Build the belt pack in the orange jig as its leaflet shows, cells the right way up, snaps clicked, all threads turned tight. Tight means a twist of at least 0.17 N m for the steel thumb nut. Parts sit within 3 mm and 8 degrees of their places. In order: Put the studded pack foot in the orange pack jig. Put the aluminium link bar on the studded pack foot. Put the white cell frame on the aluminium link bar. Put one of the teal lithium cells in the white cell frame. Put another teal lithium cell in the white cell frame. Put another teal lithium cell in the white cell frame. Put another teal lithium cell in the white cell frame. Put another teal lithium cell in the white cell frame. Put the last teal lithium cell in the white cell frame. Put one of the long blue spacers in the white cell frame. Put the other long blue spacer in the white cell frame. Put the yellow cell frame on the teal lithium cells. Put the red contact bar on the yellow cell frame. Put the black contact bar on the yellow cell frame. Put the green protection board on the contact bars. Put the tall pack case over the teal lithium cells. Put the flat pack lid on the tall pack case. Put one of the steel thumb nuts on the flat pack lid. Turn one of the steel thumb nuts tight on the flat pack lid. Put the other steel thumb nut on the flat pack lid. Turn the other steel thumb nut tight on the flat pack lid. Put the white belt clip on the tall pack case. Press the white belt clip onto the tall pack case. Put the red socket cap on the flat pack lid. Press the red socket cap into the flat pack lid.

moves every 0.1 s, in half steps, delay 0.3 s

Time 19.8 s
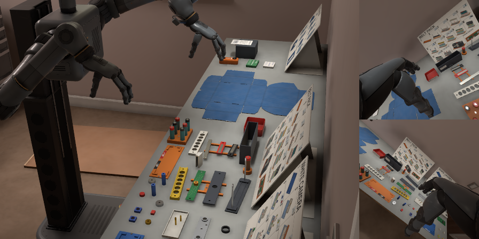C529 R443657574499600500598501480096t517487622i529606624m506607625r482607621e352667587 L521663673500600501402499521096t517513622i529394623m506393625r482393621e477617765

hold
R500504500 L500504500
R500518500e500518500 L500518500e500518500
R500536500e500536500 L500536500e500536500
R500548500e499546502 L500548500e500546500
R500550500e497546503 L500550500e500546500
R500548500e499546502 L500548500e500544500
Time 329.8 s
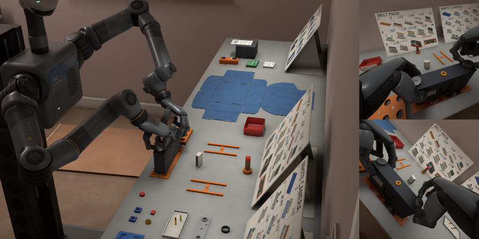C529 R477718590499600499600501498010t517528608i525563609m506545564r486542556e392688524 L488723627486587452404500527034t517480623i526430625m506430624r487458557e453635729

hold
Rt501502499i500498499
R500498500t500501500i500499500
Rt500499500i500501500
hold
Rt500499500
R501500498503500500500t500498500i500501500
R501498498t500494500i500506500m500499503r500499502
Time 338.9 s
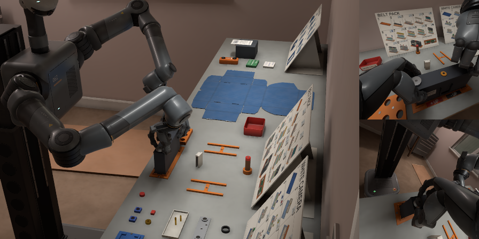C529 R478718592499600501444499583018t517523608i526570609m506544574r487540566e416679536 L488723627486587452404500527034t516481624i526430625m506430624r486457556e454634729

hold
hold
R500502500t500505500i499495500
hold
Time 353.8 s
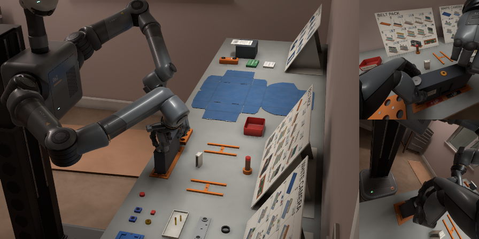C529 R478718591499600499470500595009t517528607i525563609m506544566r487542558e410677530 L488723627486587452404500527034t517480623i526430624m506430624r486457556e453634729

R502500494500590500500 Lt502468491
R501500496500586500500
R501500496501584498500
R498500496501584498500
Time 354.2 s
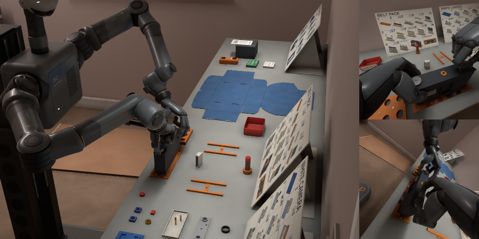C529 R478718590499600499543501590009t517528607i525563609m506545564r486542557e395674521 L488723627486587452404500527034t517480623i526430624m506430624r486457556e453635729

R498500496501588498500
R500500497500594500500
R500500497500600500500
R498500499498604499500
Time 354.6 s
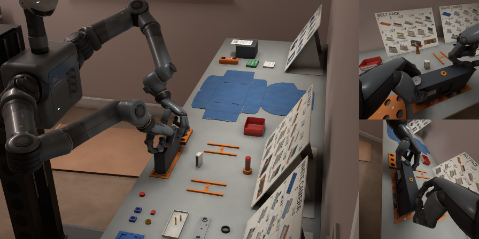C529 R477718590499600500588501548009t517528607i525563609m506545564r486543556e389674519 L488723627486587452404500527034t517481624i526430624m506430624r486457556e453635729

R498500499498610499500
R498500499500592500500t501503499i500495498e569532551
R500500500500548500500t500501500i500499500
Rt500499500i500501500
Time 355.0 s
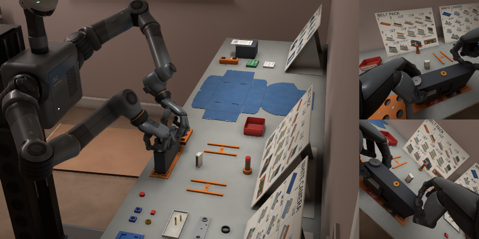C529 R477718590499600500597501477009t517528607i525563609m506545564r486543556e397683524 L488723627486587452404500527034t516481624i526430624m506430624r486457556e453635729

R501500498t500498500i500502500
Rt500498500i500503500
Rt500497500i500503500
Rt500495501i500506500m500499504r500499503
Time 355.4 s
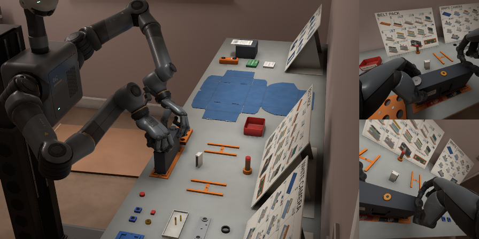C529 R476718590500600500580500440010t517528608i525563609m506545564r486543556e405687531 L488723627486587452404500527034t516481624i526430624m506430624r486457556e453635729

Rt501495500m500499507r500498506
Rt500498500m500498507r500498508
R500500500t500501499m500500506r500499506
Rm500500504r500500504
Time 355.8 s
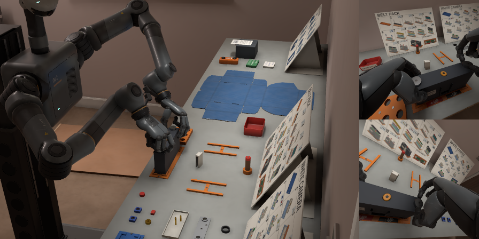C529 R477718589500600500580500440016t517523608i526567609m506545564r486542557e405687531 L488723627486587452404500527034t516481624i526430624m506430624r486457556e453635729

R500498500m500501503
R500498500500480500500
R503498500500436500500m500500501r500500501
R504500498500404500500m500500501
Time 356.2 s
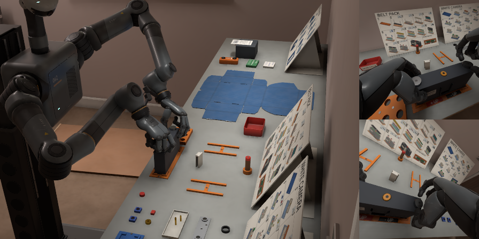C529 R476718589499600500580500440019t517522608i526570609m506544573r487540565e405687530 L488723627486587452404500527034t516481624i526430624m506430624r486457556e453635729

R504500498500394500500
R504500501500396500500e442452463
R503500503502402501500
R503500503503408500500
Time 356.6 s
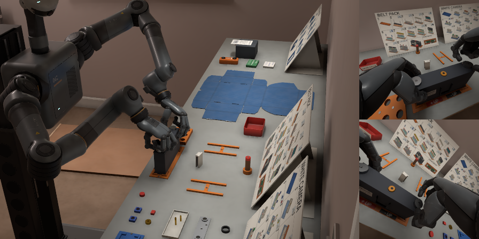C529 R477718589499600499597501476018t517522607i526570609m506544575r487541566e397683524 L488723627486587452404500527034t516481624i526430624m506430624r486457556e453635729

R503500503503414500500
R504498501503416500500
R503498503502416501500
R502498504502414501500
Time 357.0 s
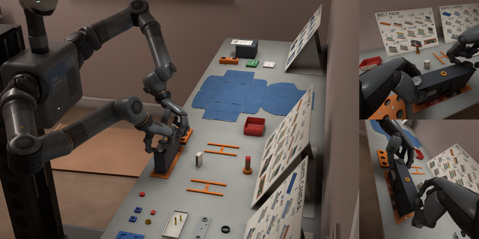C529 R477718590499600499589502546018t517523607i526570609m506544575r487541567e389674519 L488723627486587452404500527034t516481624i526430624m506430624r486457556e454634729

R502500504500410500500
R502502504500404500500
R499500504502396501500
R498500506502390501500
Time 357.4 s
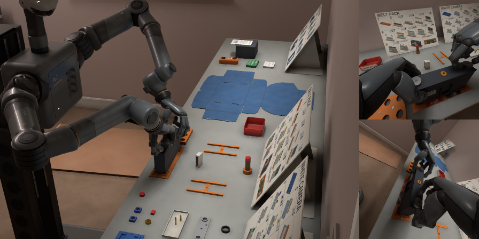C529 R478718590499600499545501589018t517523607i526570609m506544575r487541567e395672520 L488723627486587452404500527034t516481624i526430624m506430624r486457556e454634729

R496500505500388500500
R497500503497408500500
R499500502497452500500
hold
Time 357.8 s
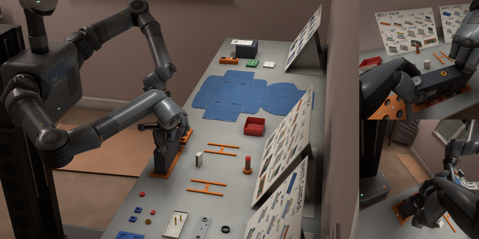C529 R478718591500600501472499596018t517523607i526570609m506544575r487541567e410675530 L488723627486587452404500527034t516481624i526430624m506430624r486457556e454634729

R500502497
hold
hold
hold
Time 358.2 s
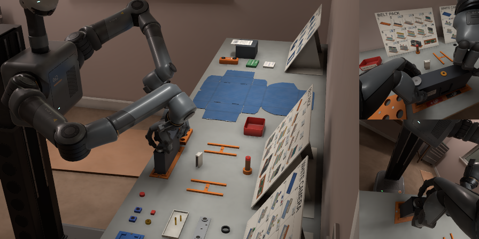C529 R477718592500600500435500576018t517523607i526570609m506544575r487541567e418676537 L488723627486587452404500527034t516481624i526430624m506430624r486457556e454634729

hold
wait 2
Rt500504500i499495499
Rt500505500
R500502500i499495500
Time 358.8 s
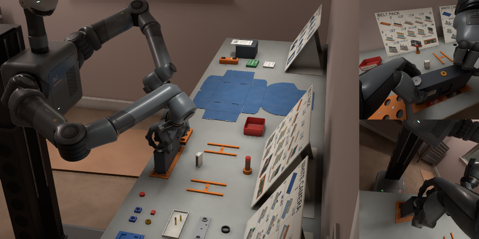C529 R477718591500600500435500576018t517523607i526570609m506544575r487541567e418676537 L488723627486587452404500527034t516481624i526430624m506430624r486457556e454634729

Ri499495500
Ri500500501
Rt501499500i500499499
Rt501502499i500496498m500500497r500500497
Rt501505498i500493497
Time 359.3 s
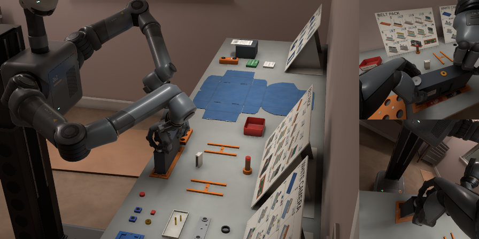C529 R477718592500600500435500576011t517527608i526565609m506544575r487541567e418676537 L488723627486587452404500527034t516481624i526430624m506430624r486457556e454634729

Rm500500497r500500497
Rt500507498i499492497m500500497r500500497
Rm500500497r500500497
Rm500500497r500500497
Rm500500497r500500497
Rm500500497
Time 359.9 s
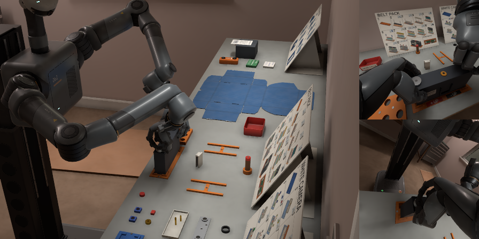C529 R477718592500600500435500576010t517528607i525564608m506544572r487541563e418676537 L488723627486587452404500527034t516481624i526430624m506430624r486457556e454634729

R501502498500516500500t502506498m500500497r500501497
R503502497500558500500e462496464
R504502495500596500500m500500497
R502502494500610500500m500501498r500501499
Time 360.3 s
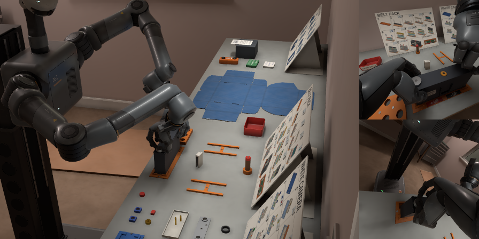C529 R477718592500600500435500576009t516528607i525563609m506544567r487541559e418676537 L488723627486587452404500527034t516481624i526430624m506430624r486457556e454634729

R502500494501610498500
R502500494501602498500e426476455
R502500494501594498500
R501502496501590498500
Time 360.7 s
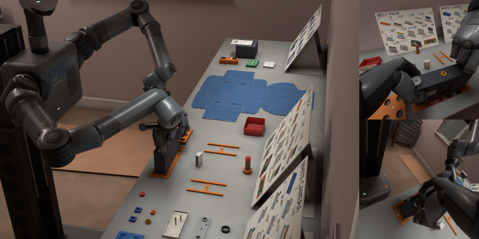C529 R478718591499600499488501599009t517528607i525563609m506544564r487542557e407675527 L488723627486587452404500527034t516481624i526430624m506430624r486457556e454634729

R501502496501586498500
R500500497501584498500
R500500497501584498500 Lt504468490m500517493
R498502499501586498500
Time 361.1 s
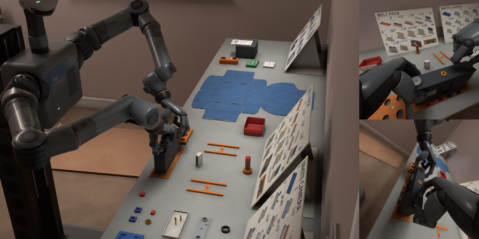C529 R478718590499600499556501583009t517528607i525563609m506545564r486542557e393670519 L488723627486587452404500527034t516481624i526430624m506430624r486457556e454634729

R498502499500592500500
R498502499500600500500
R498502499500604500500
R497502500500610500500
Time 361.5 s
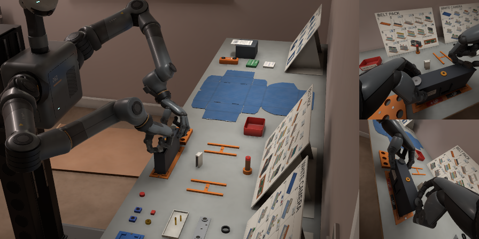C529 R477718590499600499594501534009t517528607i525563609m506545564r486542557e389673519 L488723627486587452404500527034t517481624i526430624m506430624r486457556e454634729

R497500500500596500500t501503499i500496498
R500500500497554500500t500501500i500499500
Rt500499500i500501500
Rt501498500i500502500
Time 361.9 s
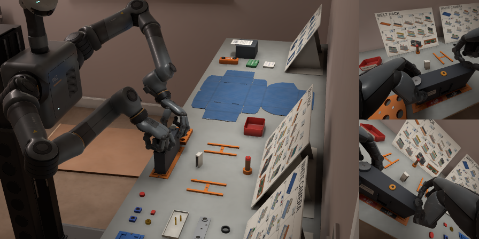C529 R476718589499600501592501460009t516528607i525563609m506545564r486542557e400683526 L488723627486587452404500527034t517481623i526430624m506430624r486457556e454634729

Rt501497500i500502500
Rt501497500i500503500
Rt501495501i501505500m500499503r500499503
Rt501496500m500500506r500498506
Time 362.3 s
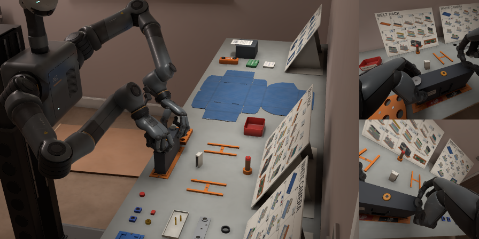C529 R476718589500600500580500440011t515527607i526564609m506545564r486542557e406686530 L488723627486587452404500527034t517481623i526430624m506430624r486457556e454634729

Rt501499500m500500506r500498506
Rm500500506r500499506
Rm500499505r500500504
R500498500m500499504r500500503
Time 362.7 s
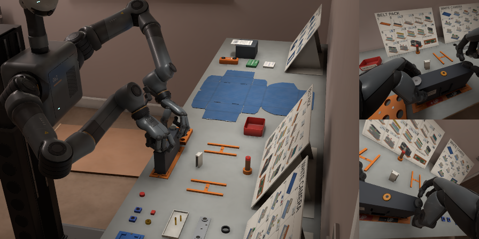C529 R476718589499600499580500440018t517522608i526569609m506544567r487541559e406686530 L488723627486587452404500527034t517481623i526430624m506430624r486457556e453634729

R502498501500484500500e489486485
R503500500500440500500r500500501
R504500498502404501500m500500501
R503500497502394501500 L498504499500500500500
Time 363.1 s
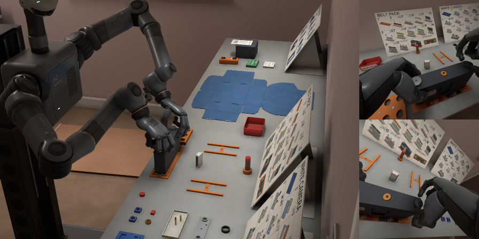C529 R476718589499600499580500440018t517523608i526570609m506544573r487540566e406686530 L488723627486587452404500527034t517481623i526430624m506430624r486457556e453634729

R503498500501396498500
R503498503501402498500e461450475
R504500501503408500500
R504498501503412500500
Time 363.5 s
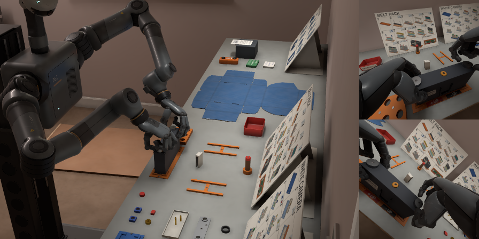C529 R477718589498600499600502493017t517523608i526570609m506543575r487540566e394679522 L488723627486587452404500527034t517481623i526430624m506430624r486457556e453635729

R504498501503414500500
R503498503500416500500
R503500503500416500500
R500500503502412501500
